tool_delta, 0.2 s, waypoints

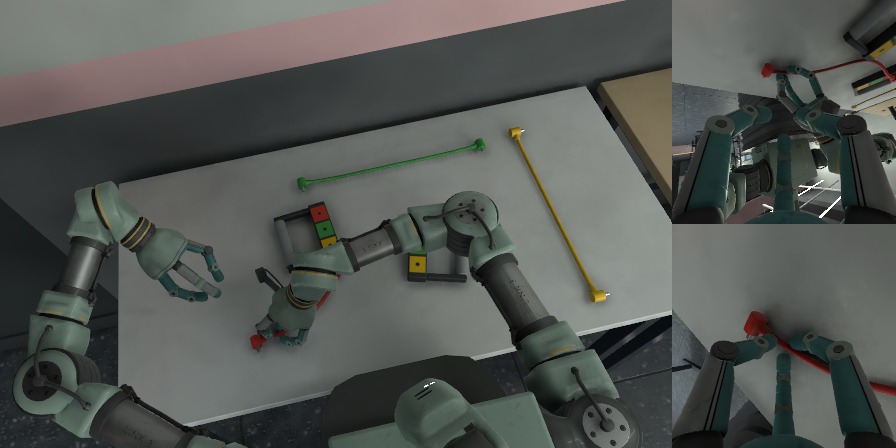R -187 1027 340, -41 90 -16, 84 44 32, 18, tips 0 -18 146, 15 8 145, -14 8 145. L -293 879 381, 60 74 -30, 30 14 94, 34, tips 0 25 146, 22 -12 146, -22 -12 146. Base. Camera 1044, -6 86 50, 100 7 0

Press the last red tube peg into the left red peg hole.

R500501502500500500502t500501501i500501501m500501501 L500500500500500500501t500500500i500500500m500500500 B500500500
